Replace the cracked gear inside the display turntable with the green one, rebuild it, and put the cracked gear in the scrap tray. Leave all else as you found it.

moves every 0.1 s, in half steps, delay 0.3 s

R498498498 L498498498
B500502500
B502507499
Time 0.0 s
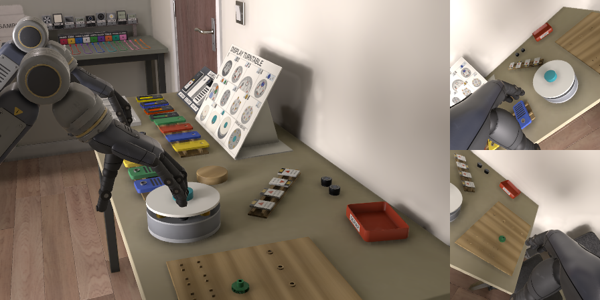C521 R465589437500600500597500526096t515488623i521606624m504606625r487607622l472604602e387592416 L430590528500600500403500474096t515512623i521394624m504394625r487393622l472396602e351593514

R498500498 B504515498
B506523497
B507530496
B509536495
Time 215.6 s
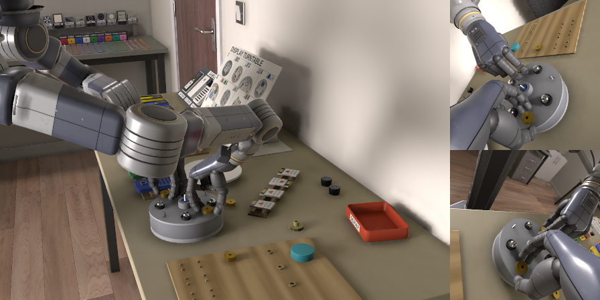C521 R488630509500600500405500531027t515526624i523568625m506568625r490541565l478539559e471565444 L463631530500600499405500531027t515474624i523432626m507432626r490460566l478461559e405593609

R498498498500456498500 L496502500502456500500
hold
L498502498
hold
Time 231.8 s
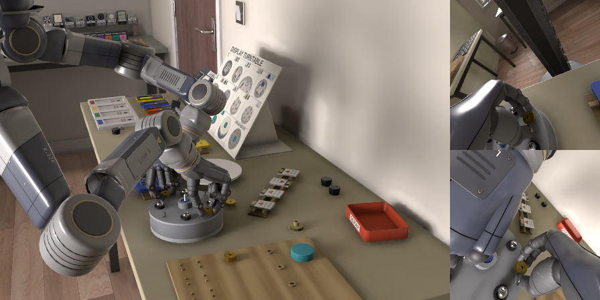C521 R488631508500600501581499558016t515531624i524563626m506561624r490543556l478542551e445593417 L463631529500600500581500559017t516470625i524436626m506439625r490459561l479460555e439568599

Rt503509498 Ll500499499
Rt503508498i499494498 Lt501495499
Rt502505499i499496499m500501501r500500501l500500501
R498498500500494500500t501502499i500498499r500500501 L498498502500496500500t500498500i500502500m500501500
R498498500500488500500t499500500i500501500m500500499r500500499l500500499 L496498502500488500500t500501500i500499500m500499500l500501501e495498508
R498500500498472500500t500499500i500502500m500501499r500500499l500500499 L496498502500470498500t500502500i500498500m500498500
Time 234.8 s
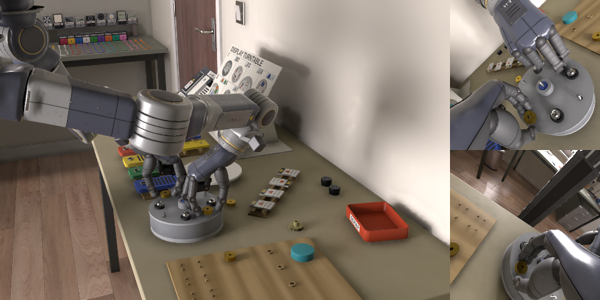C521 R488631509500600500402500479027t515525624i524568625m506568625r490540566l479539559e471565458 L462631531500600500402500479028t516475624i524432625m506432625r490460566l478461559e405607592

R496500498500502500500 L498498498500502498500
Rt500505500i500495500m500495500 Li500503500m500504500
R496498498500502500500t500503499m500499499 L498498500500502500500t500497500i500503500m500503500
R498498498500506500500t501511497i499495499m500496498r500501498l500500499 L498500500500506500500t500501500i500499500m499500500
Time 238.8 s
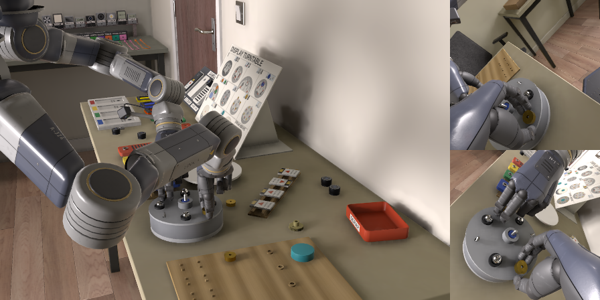C521 R488631508500600500475500597026t515526624i524568625m507568625r490540561l479539555e456581419 L463631530500600500474500597027t515474624i523432625m506433625r490460561l478461555e415569619

R498500500500416500500r500500502 L498500500500416500500m500500501r500500502
R498500500500410500500r500500502l500500501 L500498502500408500500r500500502l501500501
R498498500500408500500r500500502e532462594 L500498502502406500500r500500502l501500501
R498498500500408500500r500500502l500499501 L500498500502406500500r500500502
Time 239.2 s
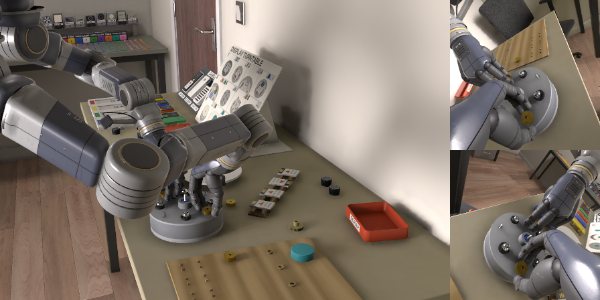C521 R488631508500600500423500564027t515526624i524568625m507568625r490540563l478540558e465575434 L463631530499600500424500565027t515474624i523432625m506432625r490460563l478460558e406583617

R498500498500412500500 L498500500502412500500l500501501
R496500498500422500500 L496502500502422500500
R498498498500452498500l501500501e503480542 L496502500504450500500
R498498498500482498500 L496502498504480502500
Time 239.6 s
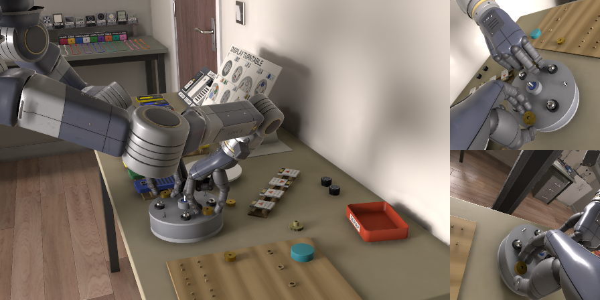C521 R488631509499600500400499501027t515526624i524568625m507568625r490540566l478539559e470569453 L463630530500600498400500502027t515474624i523432625m506432625r490460566l479460559e404602600

hold
hold
R498500500
hold
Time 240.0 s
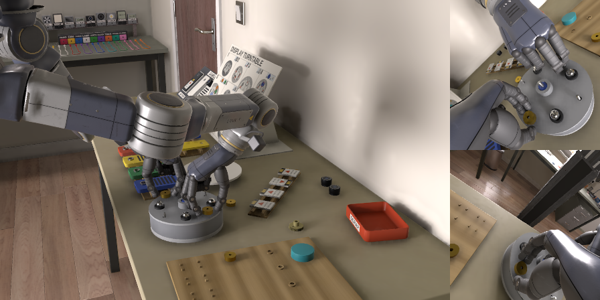C521 R488630509500600500402500479027t515526624i524568625m507568625r490540566l479539560e471566458 L462631530500600500402500479027t515474624i523432625m506432625r490460566l478461560e406607592

hold
L500500498
hold
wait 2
R498498498500502500500t500504500i500496500m500495500 L498498500500502498500t500496500i500504500m500505499
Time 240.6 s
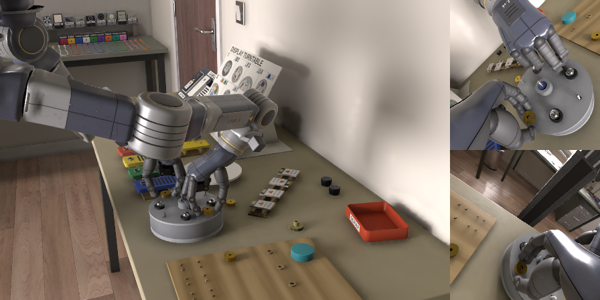C521 R488631509500600500402500479027t515526624i524568625m507568625r490540566l479539560e471566458 L463631530500600500402500479027t515474624i523432625m506432625r490460566l478461560e406607592

Lm500505499
R498500498500502500500t500504500i500496500 L498500500500502500500m500505500
R498500498500504500500t500504500i500496500m500497500 L498500498500504500500t500501500m500500501
R498498500500510500500t500505499i499498499m500498499l500500499 L498500498500510500500t501495499i500501500m500501500r500500499
R498498500500520500500t501513496i499495498m499494497r500500497l500500497 L498498498500520500500t502486496i499505498m500505497r500500497l501500498
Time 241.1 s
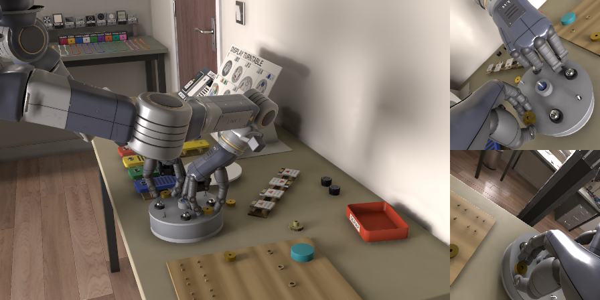C521 R488631509500600500402500480021t515528624i524565625m507564625r490540566l479539560e471566458 L463631530500600500402500480021t515472624i523435625m506436625r490460566l478461560e406606592

R498500498500552500500t502521493i498491497m499491496 L500498500500552500500t503477492i499510497m500510495
R498500498500586500500r500500497e492526422 L500500500500586500500t502479493i499510497r500500497l501499497e489430593
R498498498500600500500t502520493i499490497m500491496r500500497l501501498 L500498500500602500500r500500497
R498498498502602500500m500491497r500500497l501501498 L500498498500602500500l501500497
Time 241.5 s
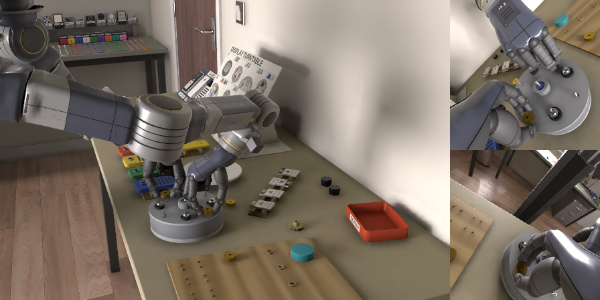C521 R488631509500600500400500493017t515531624i524563625m506562624r490540565l479539558e470569453 L463631530500600500400500493017t515469624i523437625m506438625r490460564l479461559e404603599

R498498498502594500500l501501498e465534407 L500498498498594500500r500500497l500500498
R498498496500586500500i498491497r500500497l500500498 L498498498498588500500r500500497l500500498
R498498498500582500500 L500498500498582500500
R498498498500580500500t502517494i498492497m499492496r500501497l500500498e459522437 L500498500498580500500r500499497l500499498e544448501
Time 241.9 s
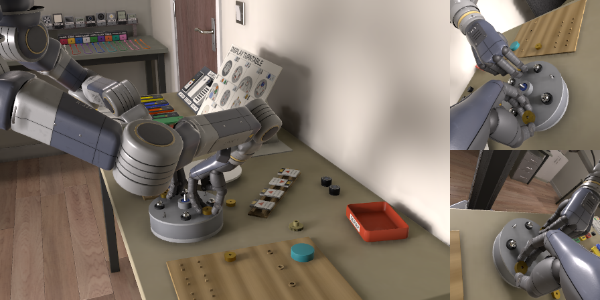C521 R488631509500600500422500562015t515531624i524562625m506562624r490540561l479540555e465576432 L463631530500600501422499562016t515469624i524437625m506438624r490460561l479461556e407581617

R498498498500580500500t501516495i498493498m500493497l500501498 L500498498500580500500
R498500498500586500500t501515495 L498498496500584500500
R496500498500590500500r499501498l500501498e451538466 L498498496498590500500m499508497r499499499l500499498
R496500498500592500500 L498498496498594500500
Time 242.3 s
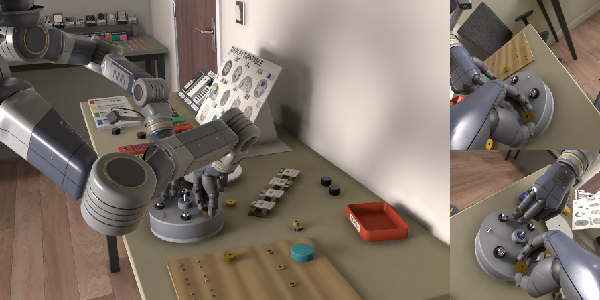C521 R488631508500600500472500596016t515531624i524563625m506562625r490541558l479540553e456581418 L463631530500600501472499596016t516468624i524437625m506438624r490459558l479460553e417568619

R496500498500592500500e462544499 L496498496500592500500t501482494r499499499e570498446
R496498498500588500500t501516495i499492498m499493497r500502499 L496498496500588500500
R498498498500584500500 L496498498500584500500m501506498r500498499e566486441
R498498500500566500500 L496498498500566500500t500483494
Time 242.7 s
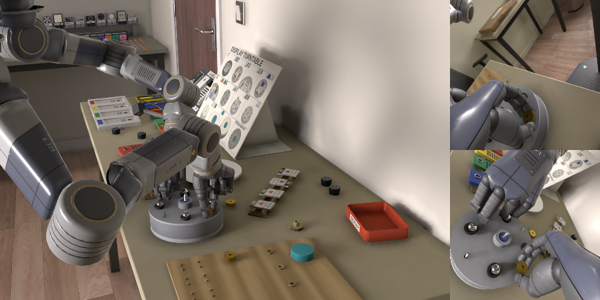C521 R488631508500600500539500592016t515531624i523563625m507562625r490542556l478542551e446589414 L464631530500600500538500592015t516468624i524437625m505439624r490458557l478459551e430569609

R498498500498534500500 L496498498500534500500t500486495i499508498m500505498
Lt499489496i499506498m500504498
Lt500487496
Rt501515496 Lt500489497m500503499
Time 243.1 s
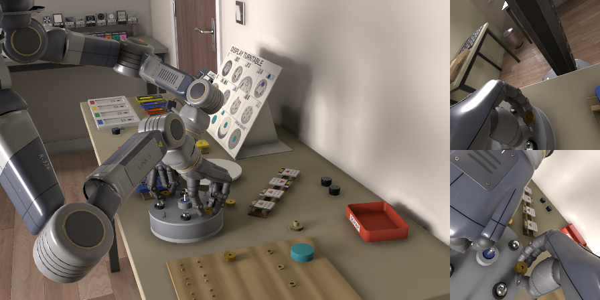C521 R488631508500600501580499560016t515531624i523562625m506562625r490543556l478542551e442598419 L464631530500600500580500559016t515468624i524437625m506439625r490457556l478459551e440567600

R498498498500496500500t501508498i500496499m500496499 L498498500500496500500t500493498i500503499m500502499
R498498498500488500500t500501500i500499500m500499500 L498498498500488500500t500499500i500500501m500501500
R498498498500474500500t500499500i500501500m500501500 L498498498502474500500t500501500i500498500m500499500
R498500500500454500500t499497500i500503500m500503500 L498498500502454500500t500502500i500497500m500497500e470506530
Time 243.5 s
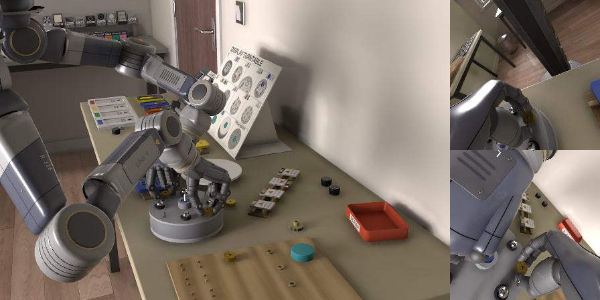C521 R488631508500600500581500559016t515531624i523562625m506562625r490543556l478542551e442597419 L463631530500600500581500559017t515469624i524437625m506438625r490457556l478459551e439567600

R498500498500436500500t500497500i500503500m500504500 L498500500500436498500t500502500i500497500e453506546
R498500498500420500500m500503500 L498500502500420498500
R500500500500410500500 L498500502500410500500m500499500e434506553
R500498502500408500500 L498498502498408500500t500501500m500498500r500501502l500501502
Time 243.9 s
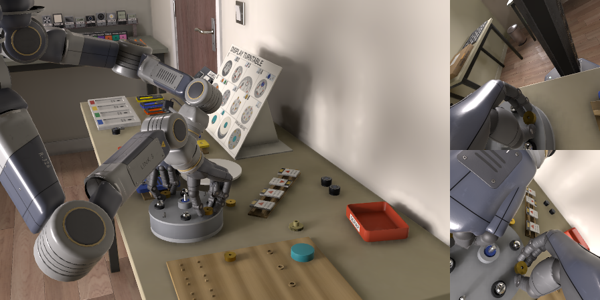C521 R488631508500600500563500578021t515528624i524565625m506564625r490543556l478542551e445591414 L463631529500600500563500578021t515472624i524435625m506436625r490457556l478459551e433568606

R500498502502410500500 L498498502500410500500t500501500i500499500m500497500r500502506l501502505
R498498502502414500500i500501500m500501500r500498504l500499503 L496498500500414500500t500502500r500502504l500501504
R496498500500416500500t500499500m500502500 L496500500500418500500r500502506e453514520
R496498500500420500500r500498507l501498506 L496500500500420500500r500501505l500500502e454542506
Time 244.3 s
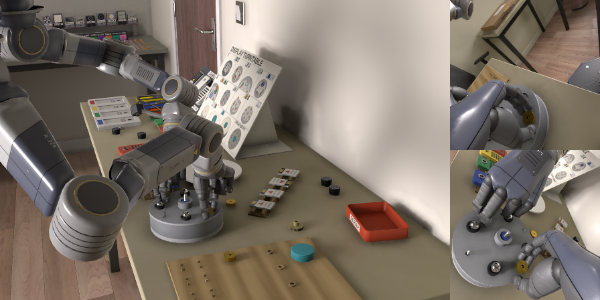C521 R488631508500600499502501600025t515527624i524567626m506566625r490543556l478542551e454582416 L463631530500600500501500600024t515473624i524433625m506434625r490457557l478459552e419569617

R498498500500422500500r500500504l500499504 L498500498500422500500r500501505
R498500500500418500500r500500503l500500503 L498498498500418500500i500499500r500500502
R498500500500410500500r500500502l500500502 L500498500500410498500r500500501l500500502
R498498502500408500500r500500502e533462594 L500498502502406498500
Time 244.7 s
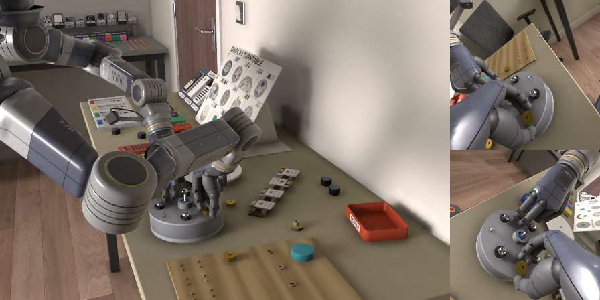C521 R488631508500600500443500582026t515526624i524568626m506568625r490541561l478540555e463578429 L463631530499600500443499582027t515474624i524433625m506432625r490460564l478460556e410576619

R498498500500408500500r500500502 L500500502502406500500
R498500498500412500500r500500502l501500501 L500500500502410500500l501500501
R496500498500418500500e508472576 L498500498502416500500l501500501
R498498498500444500500r500499501l500500501 L496502498502442500500
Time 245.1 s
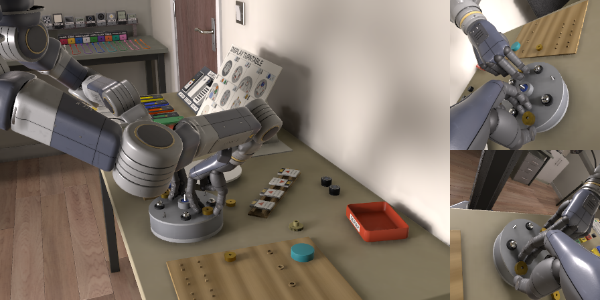C521 R488631509500600500404500529027t515526624i524568626m506568625r490541564l478540558e470571448 L463631530500600499405500530027t515474624i524432625m506432625r490460566l478460558e405597606

R498498500500478500500r500499501
L496502500
R498500498500500498500 L498500500502500502500l500501501
L498500500
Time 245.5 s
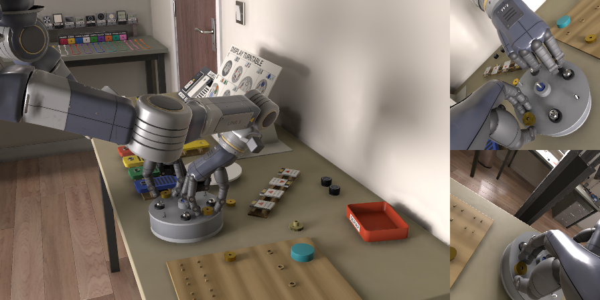C521 R488630509499600500402499480027t515526624i524568626m506568625r490541566l479540559e471567458 L463631530501600499402500479027t515474624i524432625m506432625r490460566l479460559e406606593

hold
Rt500501500i500498500m500499500 Lt500499500i500501500m500501500
Rt500505500i500494500m500496500 Lt500496500i500505500m500504500
R498498500500502500500 L498498500500502500500
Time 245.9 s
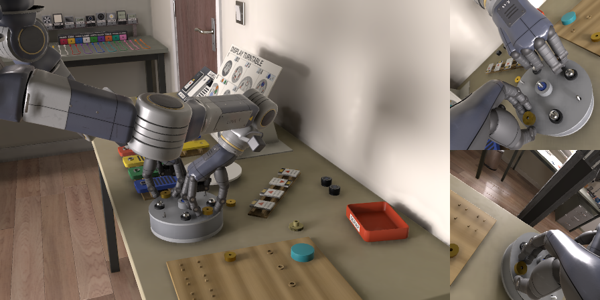C521 R488631509500600500402500479027t515526624i524568626m506568625r490540566l478540559e471567458 L463631530500600500402500479027t515474624i524432625m506432625r490460566l478461560e407606592

Rm500496500 Lt500496500i500505500m500504500
R498500498500502500500i500498499m500500499 L498500500500502500500t500497500m500503500
R498500498500508500500t501510497i499494498m500496498r500501498l501500499 L498500498500508498500t501496499i499503499m500501499l500500499
R498498500500516500500t502519494i498490497m500493497r500500497l501500497 L498500498500516498500t501492498i499505499m500503499r500500497l501500497
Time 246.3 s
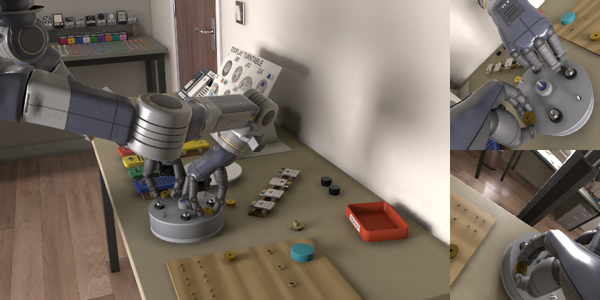C521 R488631509500600500402500480019t515529624i524564626m506564625r490540566l478540559e471567458 L463631530500600500402500480020t515471624i524436625m506436625r490460566l478461560e407606593

R498498498500542500500t503520492i498490496m500492497 L500500500500544500500m500502499
R498500498502576500500t503519493i498489496m500494498r500500497e495522432 L500498500500578500500t501492498i499505499m500503499r500500497l501499497
R498498498502598500500i499488496m500494498r500500497l501500498 L498498500500596500500t501490497i499505498r500500497l501499497
R498498498500604500500t503520494l501501498 L498500498500602500500t501488497i499506498m500503499
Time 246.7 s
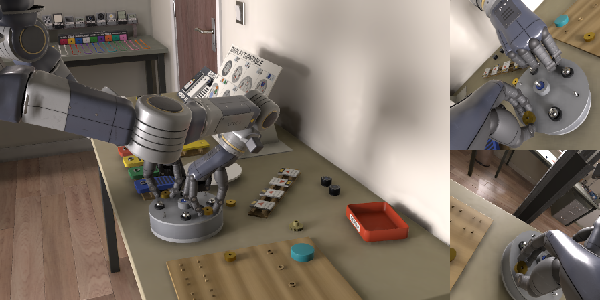C521 R488631509500600499400500497015t514532624i523563625m506561623r490540564l479540557e470568454 L463631530500600500400500497017t515470624i524437625m506438624r490460564l479461558e405603598

R498498498500598500500m500493498r500500497l500501498e467534406 L498500498500598500500t501487496i499507497m500504498r500500497l500500498
R498498496500588500500t503518494m500494498l500500498 L498498500498590500500t501485495i499508497m500506497r500500497l500500498
R498498496500582500500t503513496i498492498m500496499r500500497l500500498 L500500500498584500500t502483494i498509497m499507497l500500498
R498498498500580500500t503510497i498493498m500497499l500501498e459526435 L500498498500578500500t502483494i498510497m499508497r500499497l500499498
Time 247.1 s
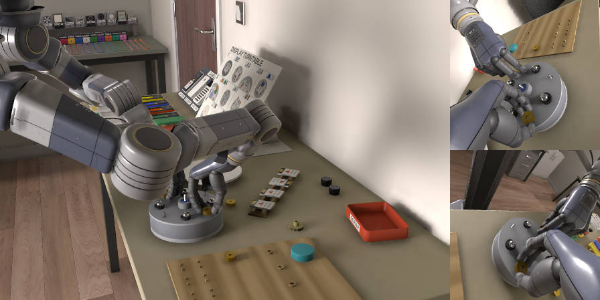C521 R488631509500600500424500565014t514532624i525562625m506561624r490540561l479540555e465576434 L463631530500600501424499565016t515468624i524437625m506438624r490460561l479460555e407582617

R498498498500578500500t503509497i498494498m500498499r500501498l500501498 L500498498500576500500t502482494i498512497m499509497e541472491
R496500498500578500500t502506499i498495499m500499500 L502498498498580500500m500509497l500499499
R496500498500584500500i499494498l500501499 L500498498498586500500r500499499l500499499
R496500496500588500500t503509498i499493498m500497499r499501499 L500498496500590500500
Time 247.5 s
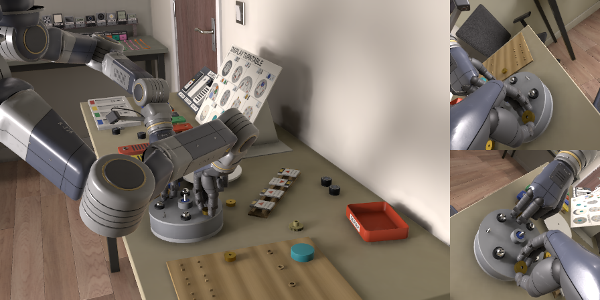C521 R488631508500600500475500597015t514531624i524563625m506562624r490540558l479541552e456581420 L463631530500600501474499596015t515467623i524437625m505438624r490459557l479460552e417567619

R496500496500588500500t503511497 L500498496500588500500t501485495i498510497m500506498r499499499l500499499e568498450
R496500498500586500500t503509497r499501499 L500498496500586500500t501488496i498508497m500504498r499499499
R496500498500582500500t503508498r500502499 L498498498500584500500r499498499
R496500498500578500500m499498499 L498498498500580500500t500489497i499507498e562486441
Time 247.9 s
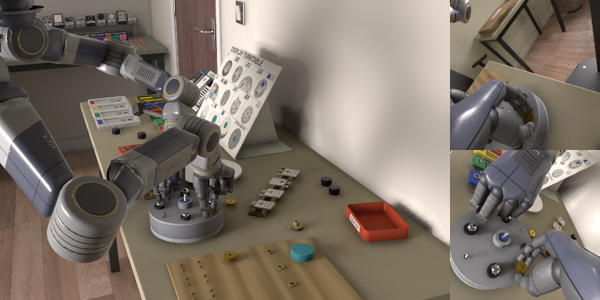C521 R488631508500600500538500592016t515531624i524563626m506562624r490541557l478542551e448586412 L463631530500600500538500593015t515468624i524438625m506439624r490458556l478459551e428569611

R498498500498554500500t503509498m499497499 L498498498500554500500t500487497i499508498r500499500
R498498500498522500500 Lt500485495i499509497m500505498
L498498498t500485495
Rm500498499 Lt500487496i499508498m500504499
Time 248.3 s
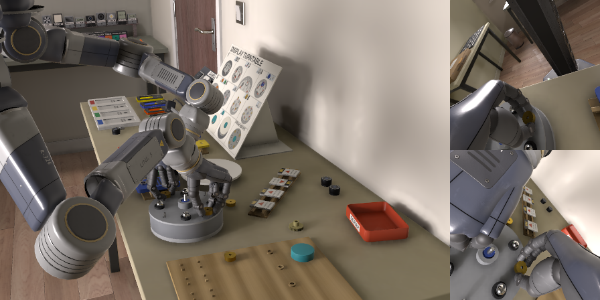C521 R488631508500600501580499560016t515531624i524563626m506562624r490543556l478542551e444595417 L463631530499600499580501560016t515469624i524437625m506439624r490457556l478458551e439566600

Rt502508498i499495499m500499499 Lt500490497i499506498m500503499
R498500498500494500500t501503499i499498499 L498498498502494500500t500496499i499503499m500502499
R498500498500486500500t500499500i500501500m500501500 L498498498502486500500t500501500i499500500m500500499
R500500498498466500500t500498500i500502500m500502500 L498498500500466498500t500502500i500498500m500498500
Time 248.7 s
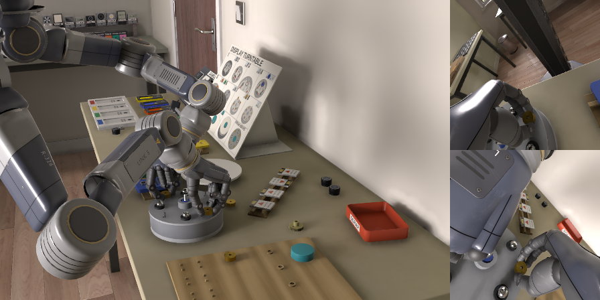C521 R488631508500600500581500559016t515531624i524563626m506561624r490543556l478542551e444595418 L463631530500600499581501559015t515468624i524438625m506439624r490457556l478458551e440566600

R500500498498446500500t500497500i500503500m500503500e522458472 L498500500500446498500t500502500i500497500m500496500e461508539
R498500498500430500500t500496500i500503500m500504500 L498500502500430500500t500503500i500497500m500496500
R498498500500418500500i500503500 L498500502500418500500t500502500e440508551
R500498500500414500500 L498498502500412500500i500498500r500502502l500501502
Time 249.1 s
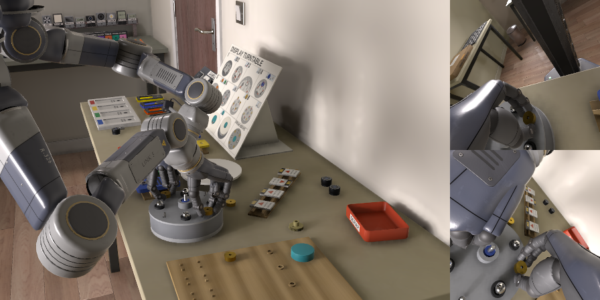C521 R488631508500600499564500577020t515529624i524566626m506563624r490543556l478542551e446590414 L463631530500600500564500577020t514471624i524435625m506437624r490457556l478458551e435568605

R500498502502412500500r500499501l500499501 L498498502500412500500t500501500m500499501r500503503l500502504e439496545
R500498502502414500500m500501501r500500503l500500503 L498498500500416500500m500498501r500503504l501503504
R498498502502418500500r500500504l501498505 L496498500500420500500t501501500r500501506l501501505
R496498500500420502500m501501501r500499503l500499503 L496500500500422500500e455518518
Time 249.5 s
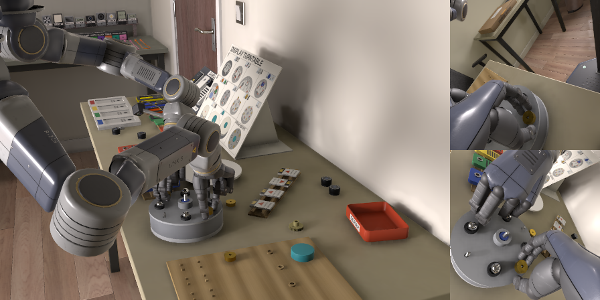C521 R488631508500600499506501600026t515526624i524568626m506566624r490543556l478542551e453580414 L463631530500600501505499600025t514473624i524433625m506434624r490459558l478459552e421568616

R496498500500422500500m501501500r500497504l501497504 L496500498500422500500r500500503l500500503e456548503
R498498502502422500500r500497504 L498500498500422498500t500501500r500500502
R498500500500416500500m500501500l501499503 L498500500500416498500r500500502l500500502
R498500500500410498500r500500502 L500498500500410500500r500500502
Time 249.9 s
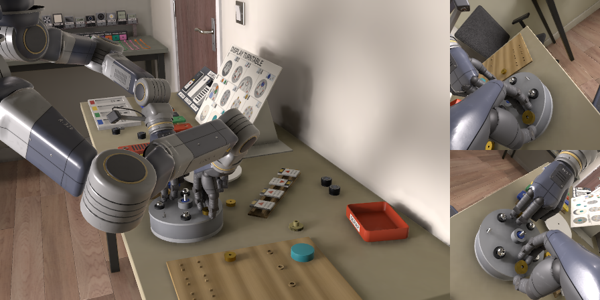C521 R488631508500600500448500585027t515526624i524569626m506567625r490541561l478540556e461577425 L463631530499600500448499586026t515474624i524433625m506432625r490460563l478460557e412572620

R498500500500408498500r500500502e532464594 L500498502500406500500l501500501
R498500500500408500500l500500501 L500500502502406500500r500500501
R498498498500412500500r500500502l500500501 L498500500502410500500
R496498498500420500500 L496500498502418500500
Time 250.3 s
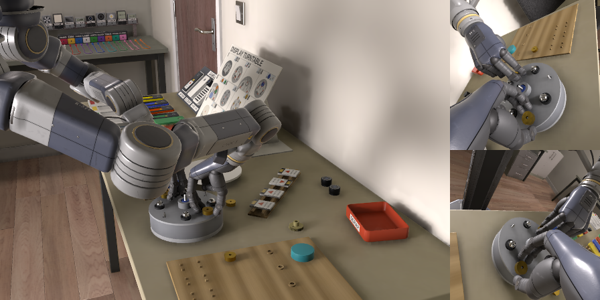C521 R488631508500600500406500535027t515526624i524569626m506568625r490540564l479539558e469571443 L463631530500600499407500536027t515474624i524433625m506432625r490460565l478461559e405591611

R498498498500448500500e504480548 L496502498504446500500
hold
L498502500502496502500
hold
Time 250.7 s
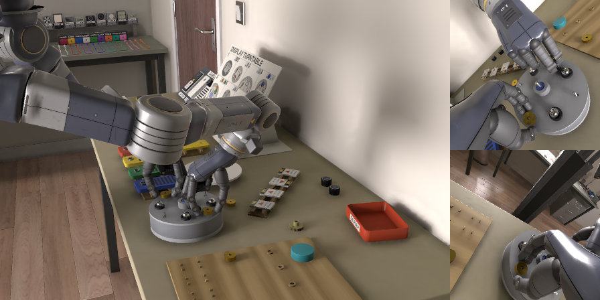C521 R488631509499600500402499480027t515526624i524569626m506568625r490540566l479539559e471566457 L463631530501600499402500481027t515474624i524433625m506432625r490460566l479461559e406606593

L498500500
Rt500502500i500496499m500498500 Lt500499500i499503500m501502500
Rt500505500i500493499m500496500 Lt500496500i499505500m501504500
R496500500m500496500 L498500500500502500500i500505500m500504500
R496500500500502500500t499504500m500496500 L498500498500504500500t500496500m500504500
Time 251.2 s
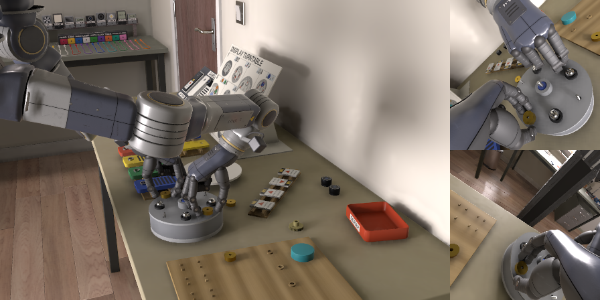C521 R488631509500600500402500480027t515526624i524568626m506568625r490540566l479539559e471566458 L463631530500600500402500479027t515474624i524433625m506432625r490460566l479461559e407606593

Rt500503499i499500500m500499500 L498498498t500497500i500500499
R498498498500508500500t500509497i499497499m500497498r500500497l500501498 L498498498500508500500t500496499i499504499m500502499
R498498498500518500500t501508497l501500497 L498500498500518500500t501490497i499507498m500504498r500500497l500500497
R498500498500546498500t501508498i499496499r500500497l501501497 L500500500500546498500t501486496i499509498m499506498l501500497e492464555
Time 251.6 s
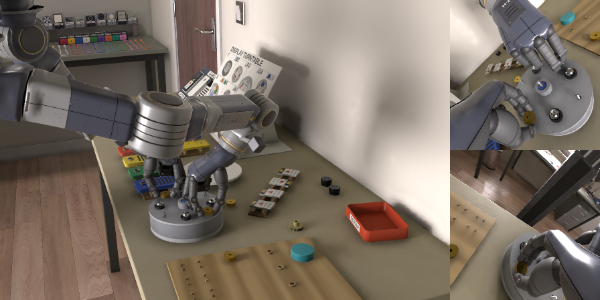C521 R488631509499600500402499480018t515530624i524563625m506564625r490540566l479539559e471566458 L463631530500600500402500481019t515471624i524436626m506437625r490460566l479461559e407606593

R498500498500580498500t501510498i499495499m500496499r500500497l501501497 L500498500500580500500m499505498r500500497
R498498498500598500500t501512496i499494498r500500497e485530409 L498498500500598500500t502484495i499509497m500506498r500500497l501499498
R500498498500602500500r500500497l500500498 L498500498500604500500t502484495i498510497l500500498
R498498498502596500500t501514496i499492498m500494498r500500497l500500498e468530406 L498500498500596500500t503483494i498512496m500507497r500500497l500500498
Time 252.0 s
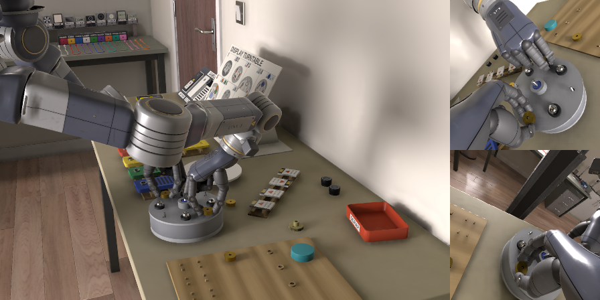C521 R488631508501600500401501516017t515531624i524563625m506563624r490540562l479540556e470569449 L463631530500600500401500516015t515469624i524437625m506439624r490460563l479461557e405598604

R498498498502586500500l500500498 L498500498498586500500t503484495i498511497r500500497l500500498
R498498498500580500500r500501497l500501498 L498500498498580502500t503485496m499506498l500499498
R498498498500578500500e463522439 L498498500498578502500t503486496i498510497r500499497l500499498
R500498498500576500500t502511497i498493498l500501498 L498500500500576500500t503487496i499509497m500505498l500499498e537476491
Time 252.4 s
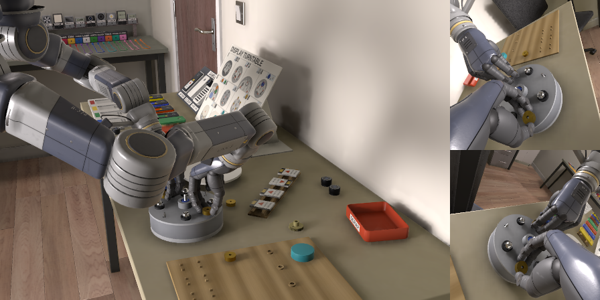C521 R488631508500600500436500577015t515532624i524563625m507563624r490540559l479540553e463576429 L463631530500600501436499577015t514468623i524438625m506439624r490460560l479460554e410575619

R500498498500578500500t502510497i498494498m499495498r499501499 L498500498500580500500t502490497i499509498m500505498l500499498
R498500498500584500500l500501499e459524459 L498498498498586500500t501491498i499508498m500503499r500499499
R498500498500588500500t501511497i498492498r499502499e454538474 L498500498498590500500t501493498i499507498m500503499l500499499
R498500498500590500500t500512496 L498500498500590500500t502494498r500498499
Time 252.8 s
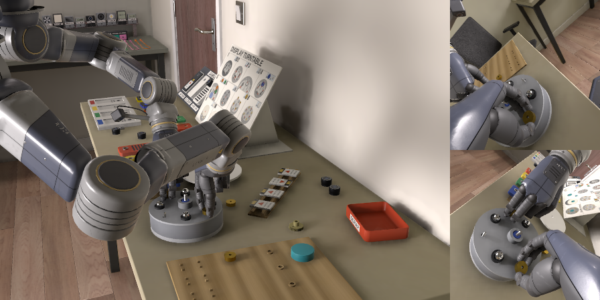C521 R488631508500600500489500599015t516532624i524563625m506563625r490541557l478541551e455580416 L463631530500600501489499599015t515468624i524437626m506439625r490459557l478459552e419567618

R498500498500590500500t500513496i499491497m500494498 L498498498500590500500t502495498i499506498m500502499
R498500498500586500500 L498498498500586500500t502495499e568488440
R500498498500580498500t501512496i499492497m500495498 L498498500502578500500t502492498
R500498498498552498500t502511497 L498498500502550500500t502489497i499507498m500503499
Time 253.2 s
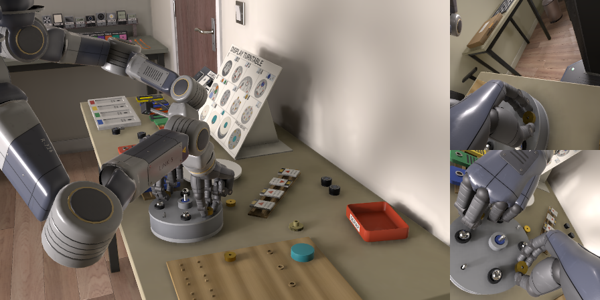C521 R488631508499600500553500585015t515532624i524563625m506563624r490542556l478542551e446588413 L463631530500600500554501584016t515469624i524438626m506439625r490458556l478458551e432568608

Lt502488497i499508498
Rt501512496 Lm500504499
hold
Rt501510497i498493498m500496499 Lt502491498i498507498m500503499
